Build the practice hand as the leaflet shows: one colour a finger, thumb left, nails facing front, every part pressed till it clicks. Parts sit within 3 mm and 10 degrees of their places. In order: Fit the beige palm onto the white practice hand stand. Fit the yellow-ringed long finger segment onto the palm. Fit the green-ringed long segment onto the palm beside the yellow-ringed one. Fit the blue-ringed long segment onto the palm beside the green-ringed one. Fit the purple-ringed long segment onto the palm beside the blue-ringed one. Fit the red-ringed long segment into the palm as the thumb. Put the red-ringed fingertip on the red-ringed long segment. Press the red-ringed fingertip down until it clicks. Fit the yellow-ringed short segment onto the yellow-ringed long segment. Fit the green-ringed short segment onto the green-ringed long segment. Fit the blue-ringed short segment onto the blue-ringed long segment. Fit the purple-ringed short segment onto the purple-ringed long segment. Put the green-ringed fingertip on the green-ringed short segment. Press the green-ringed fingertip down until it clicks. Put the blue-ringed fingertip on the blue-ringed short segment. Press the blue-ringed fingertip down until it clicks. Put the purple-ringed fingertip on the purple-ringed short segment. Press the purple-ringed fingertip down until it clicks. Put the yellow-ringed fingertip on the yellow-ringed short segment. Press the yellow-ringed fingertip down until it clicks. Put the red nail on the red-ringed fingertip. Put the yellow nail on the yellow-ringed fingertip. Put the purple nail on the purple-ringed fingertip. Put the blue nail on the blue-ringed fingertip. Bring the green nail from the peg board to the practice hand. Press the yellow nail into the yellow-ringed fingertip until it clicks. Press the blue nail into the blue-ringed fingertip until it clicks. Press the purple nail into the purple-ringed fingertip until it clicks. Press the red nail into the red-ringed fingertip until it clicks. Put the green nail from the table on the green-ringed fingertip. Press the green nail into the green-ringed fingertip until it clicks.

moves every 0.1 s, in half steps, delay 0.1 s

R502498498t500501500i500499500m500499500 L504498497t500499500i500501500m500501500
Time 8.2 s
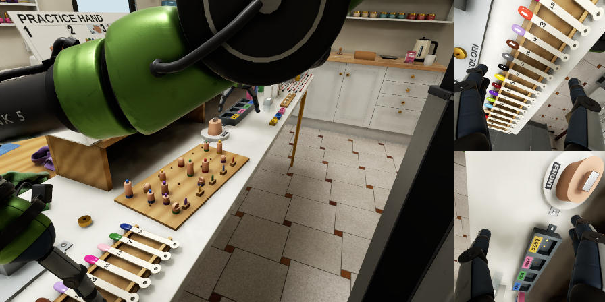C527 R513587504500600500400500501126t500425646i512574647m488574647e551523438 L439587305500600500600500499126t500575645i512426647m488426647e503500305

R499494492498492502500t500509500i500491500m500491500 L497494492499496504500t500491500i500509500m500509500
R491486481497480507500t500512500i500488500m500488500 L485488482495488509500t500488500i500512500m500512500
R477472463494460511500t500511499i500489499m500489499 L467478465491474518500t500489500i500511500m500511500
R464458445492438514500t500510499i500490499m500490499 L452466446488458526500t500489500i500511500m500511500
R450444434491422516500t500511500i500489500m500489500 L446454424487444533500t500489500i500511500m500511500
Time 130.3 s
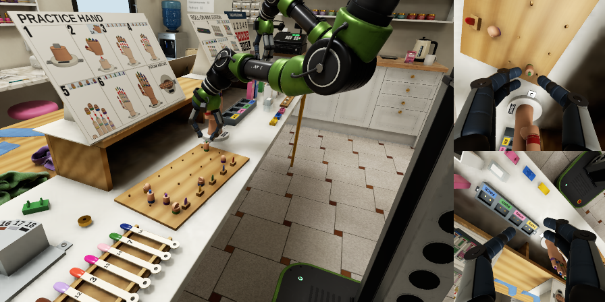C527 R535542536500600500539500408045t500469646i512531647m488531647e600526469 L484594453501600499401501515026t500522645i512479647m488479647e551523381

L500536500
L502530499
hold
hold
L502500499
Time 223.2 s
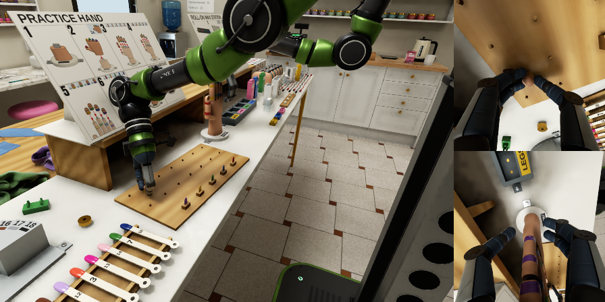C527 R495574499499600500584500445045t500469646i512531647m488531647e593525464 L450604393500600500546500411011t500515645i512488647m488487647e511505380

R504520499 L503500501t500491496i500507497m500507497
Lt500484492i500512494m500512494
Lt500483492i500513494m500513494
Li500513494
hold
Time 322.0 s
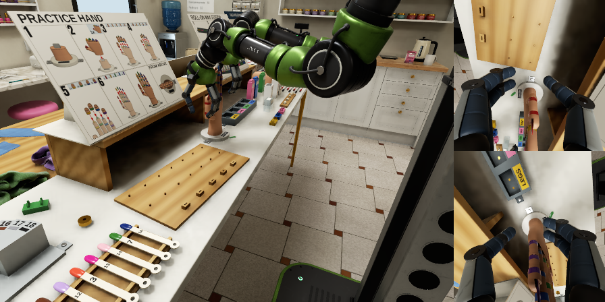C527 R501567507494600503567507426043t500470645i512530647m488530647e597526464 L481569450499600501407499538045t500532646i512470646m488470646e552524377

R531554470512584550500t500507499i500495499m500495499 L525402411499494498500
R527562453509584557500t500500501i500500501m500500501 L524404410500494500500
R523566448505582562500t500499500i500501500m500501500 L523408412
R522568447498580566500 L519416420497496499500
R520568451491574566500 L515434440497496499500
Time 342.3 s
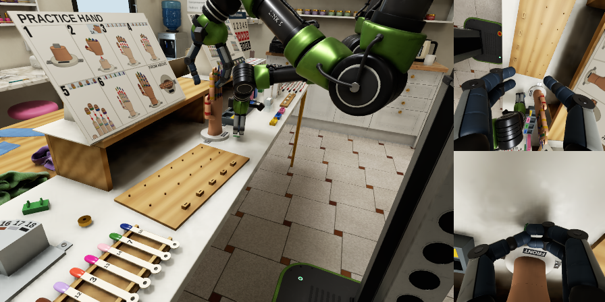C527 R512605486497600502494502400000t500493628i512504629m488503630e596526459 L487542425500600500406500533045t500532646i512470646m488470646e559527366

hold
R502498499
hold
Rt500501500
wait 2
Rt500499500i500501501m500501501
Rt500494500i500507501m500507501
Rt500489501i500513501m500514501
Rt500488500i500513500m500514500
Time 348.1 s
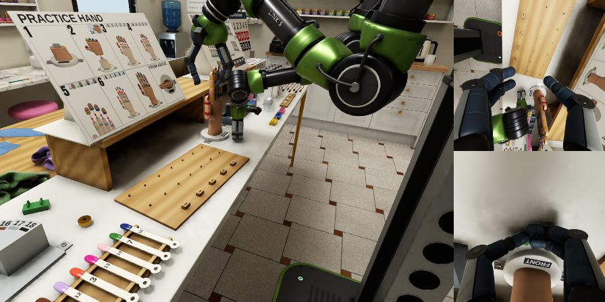C527 R512611487503600503492503400000t500491628i512504630m488506630e590525460 L487542425500600500406500533045t500532646i512470646m488470646e559527366

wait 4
R503504498
hold
hold
R503502498
hold
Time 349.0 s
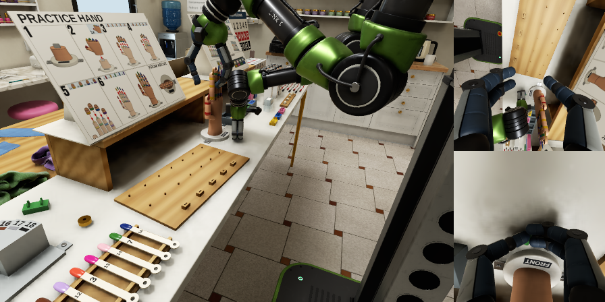C527 R512610486503600503492503400000t500492628i512504630m488506630e590525460 L487542425500600500406500533045t500532646i512470646m488470646e559527366

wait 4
R506502498
R508502497500496500500
R511500498500490500500
R515500497500482500500
R518500498500474500500
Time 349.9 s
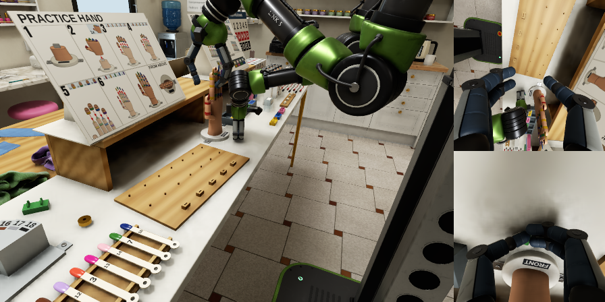C527 R513610486503600503496503400000t500492629i512504630m488507630e591525460 L487542425500600500406500533045t500532646i512470646m488470646e559527366

R518500498500464500500
R518502498500458500500
R518500498500454500500
R518500498500452500500
R517500501500452500500
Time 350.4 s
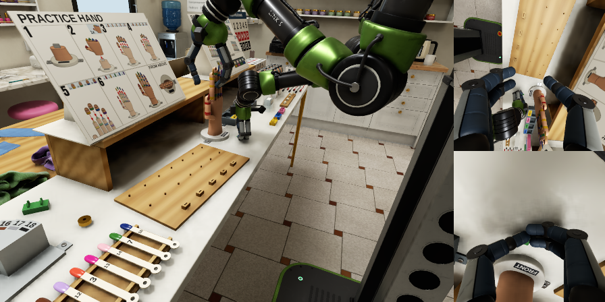C527 R516610486503600504524503403000t500492629i512504630m488507630e600527459 L487542425500600500406500533045t500532646i512470646m488470646e559527366

R514500500500452500500
R513502501500458500500
R509500499500468500500
R507500500500480500500
hold
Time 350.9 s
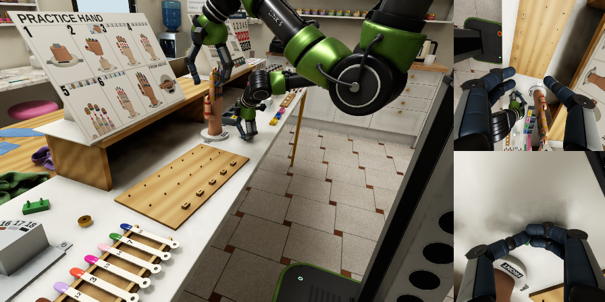C527 R519610486502600504553503415000t500492629i512504630m488507630e608528458 L487542425500600500406500533045t500532646i512470646m488470646e559527366

hold
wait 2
Rt500499499i500503500m500501499
Rt500493500i500509501m500507500
R502500499t500490501i500513501m500511500
Rt500490502i500511501
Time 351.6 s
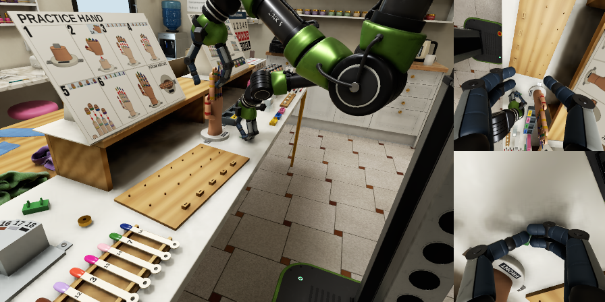C527 R519610486502600504555503417004t500489628i512509630m488510630e609528458 L487542425500600500406500533045t500532646i512470646m488470646e559527366

Rt500492502m500507501
Rt500494501
Rt500495501m500501500
Rt500496501
hold
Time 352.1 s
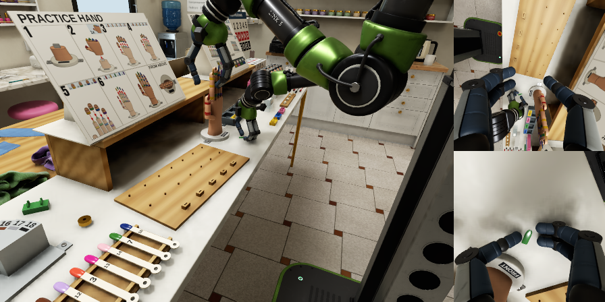C527 R519610486502600504555503417021t500480629i512518631m488518630e609528458 L487542425500600500406500533045t500532646i512470646m488470646e559527366

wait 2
R500490500500506500500
R499482498499514503500t500499500
R494478499501536504500t500501500i500501500m500501500
R492482498501560504500t500502500
R487484499500582507500
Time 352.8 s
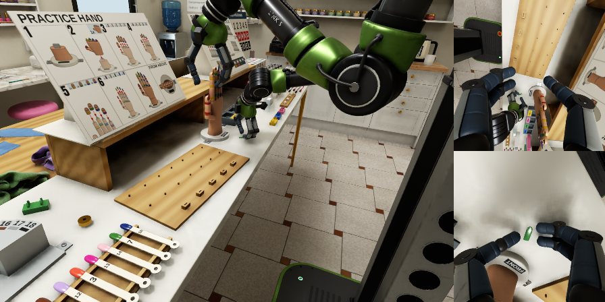C527 R518608486500600504538504408022t500479629i512518631m488519630e607528458 L487542425500600500406500533045t500532646i512470646m488470646e559527366

R486484497500592507500
R486484497500592507500
R486484497499586506500
R491488497498568504500
R494492499499546503500
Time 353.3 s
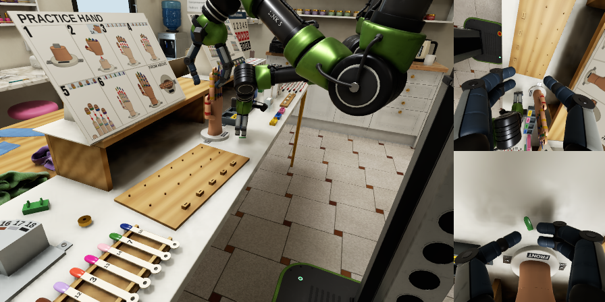C527 R515605486497600504474503403022t500480630i512519631m488519630e595526459 L487542425500600500406500533045t500532646i512470646m488470646e559527366

R499496498500524500500
R500496500500510500500
hold
hold
hold
hold
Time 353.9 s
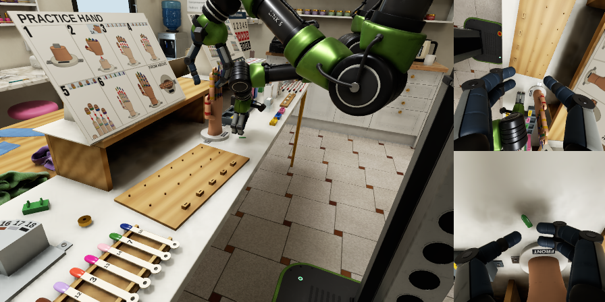C527 R515604486498600504464503407022t500480630i512519631m488519630e593526460 L487542425500600500406500533045t500532646i512470646m488470646e559527366

hold
R501510502500504500500t500501500i500499500m500499500
R502520503500508500500
R501524504500508500500
R499524503500506500500
R500520500
R502518499
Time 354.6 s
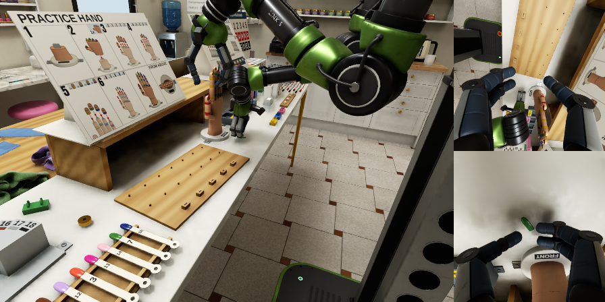C527 R514608486498600504460503408020t500481630i512518631m488518630e590525460 L487542425500600500406500533045t500532646i512470646m488470646e559527366

hold
R502504499
hold
hold
R503502501
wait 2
R502502499t500504500i500496500m500496500
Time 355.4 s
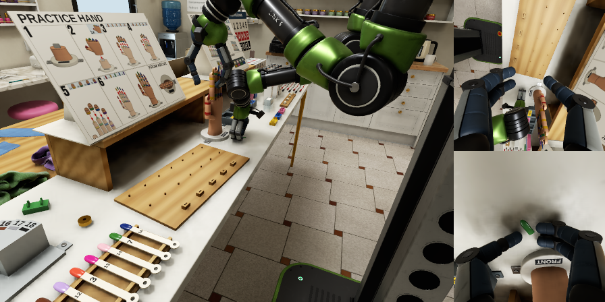C527 R514610486498600504459503409020t500481629i512518631m488518630e589525460 L487542425500600500406500533045t500532646i512470646m488470646e559527366

Rt500505500i500495500m500495500
Ri500495500
R502504499t500504500i500495500m500495500
Rt500504500i500495500m500495500
Rt500504501i500495500m500495500
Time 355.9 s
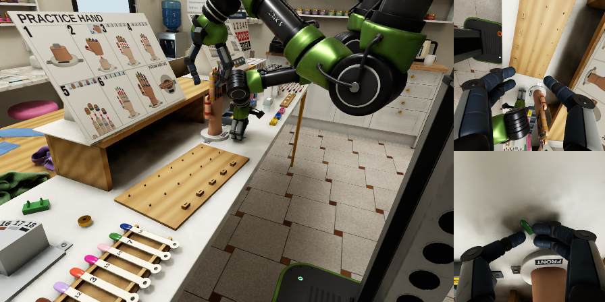C527 R514611486498600504459503409006t500487629i512511630m488511630e589525460 L487542425500600500406500533045t500532646i512470646m488470646e559527366

Rt500504501i500495500m500495500
Rt500504501i500496500m500495500
Rt500504501i500496500m500496500
Rt500500501i500500501m500500499
Rt500501499i500499499m500500499
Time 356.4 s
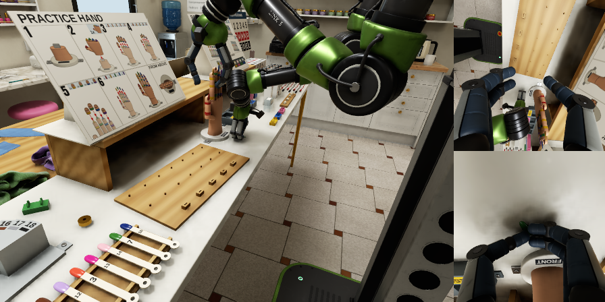C527 R514610487498600504459503409000t500492629i512507631m488505630e589525460 L487542425500600500406500533045t500532646i512470646m488470646e559527366

R503504498t500502498i500498498m500499499
R503502498
Ri500497499
R503502498
hold
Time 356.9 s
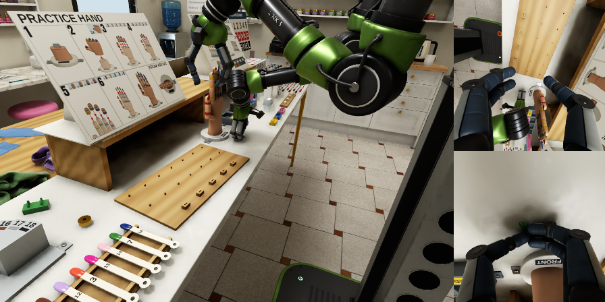C527 R514611486498600504459503409000t500492628i512506630m488504629e589525460 L487542425500600500406500533045t500532646i512470646m488470646e559527366

R502504499
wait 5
R503502498
hold
hold
hold
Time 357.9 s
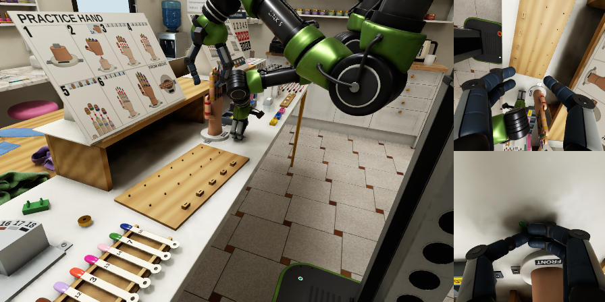C527 R514611486498600504459503409000t500492628i512506630m488504629e589525460 L487542425500600500406500533045t500532646i512470646m488470646e559527366

R502500499
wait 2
R503498501
hold
R502496499
R502496499
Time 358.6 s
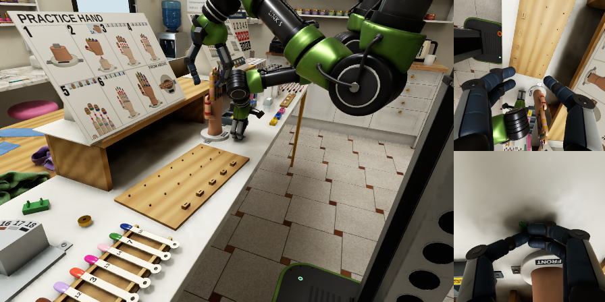C527 R514610486498600504459503409000t500492628i512506630m488504629e589525460 L487542425500600500406500533045t500532646i512470646m488470646e559527366

hold
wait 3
R502496499
R502492499
R502488499
R502484499
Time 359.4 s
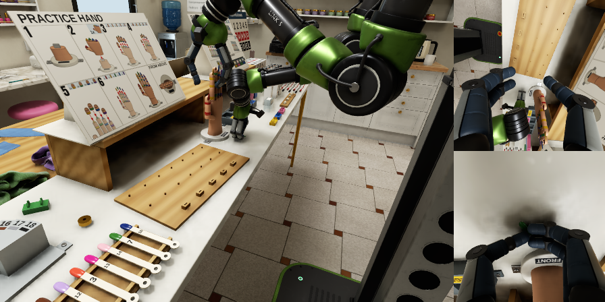C527 R514609486498600504459503409000t500492629i512506630m488504629e589525460 L487542425500600500406500533045t500532646i512470646m488470646e559527366

R503482498
R503478498
R502478499
R500480500
R501484502
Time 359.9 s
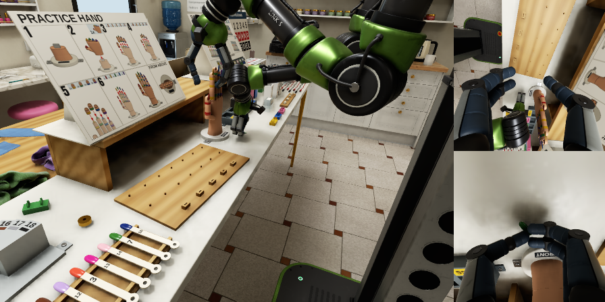C527 R514605486498600504459503409000t500492628i512506630m488504629e591525460 L487542425500600500406500533045t500532646i512470646m488470646e559527366

R503488501
hold
hold
hold
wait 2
R502488499 Lt500491499i500507500m500508500
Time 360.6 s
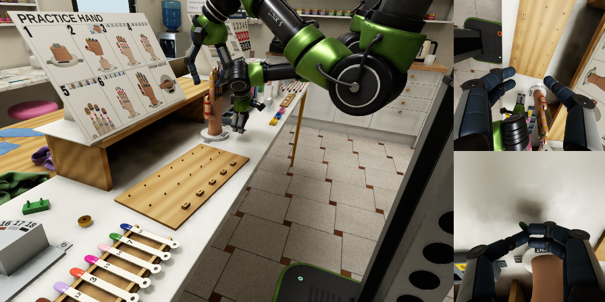C527 R514604486498600504459503409000t500492628i512506630m488504629e592525460 L487542425500600500406500533045t500532646i512470646m488470646e559527366

R502476499 Lt500487499i500511500m500512500
R502468499 Lt500488500i500511501m500512500
R501470497498502501500 L504500499502498499500t500490500i500511500m500510500
R497480488492508510500 L506502501510488493500t500498499i500502499m500502499
R492490477483518521500 L508508502519476485500t500498500i500503500m500503500
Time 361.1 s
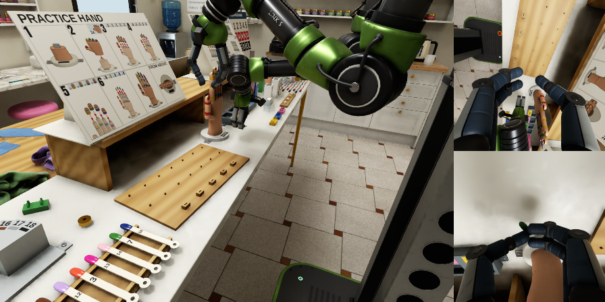C527 R514598486496600502458501409000t500492628i512506630m488504629e593526460 L488543425501600502405500531017t500517645i512483646m488484646e559527366

R486494457468536535500 L512520504532456472500t500499500i500501500m500501500
R480494441454552547500 L515532504540438459500t500495499i500504499m500504499
R477490429444564549500 L512544504543424450500t500501500i500500501m500500501
R473484427436572548500 L507548503543416445500t500498499i500502499m500502499
R472478429430578539500 L502552499541412442500t500500501i500501501m500500501
